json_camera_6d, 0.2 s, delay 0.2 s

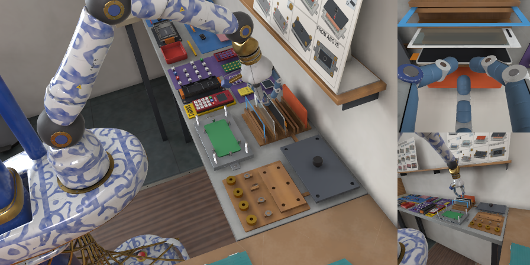R 198 -103 1151, 40 63 67, 21 -77 60, 17, tips 0 -17 147, 14 8 147, -15 8 147. Base. Camera 1695, -17 -72 -68
{"arm": {"position": [0.198, -0.103, 1.151], "rotation": [-0.893, 0.104, 0.439, 0.205, -0.772, 0.601], "gripper": 0.017, "thumb": [0.000, -0.017, 0.147], "index": [0.014, 0.008, 0.147], "middle": [-0.015, 0.008, 0.147]}, "base": [0.000, 0.000, 0.000]}

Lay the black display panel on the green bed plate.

{"arm": {"position": [0.202, -0.100, 1.155], "rotation": [-0.892, 0.104, 0.440, 0.206, -0.774, 0.599], "gripper": 0.017, "thumb": [0.000, -0.016, 0.146], "index": [0.014, 0.009, 0.147], "middle": [-0.014, 0.009, 0.147]}, "base": [0.000, 0.000, 0.000]}
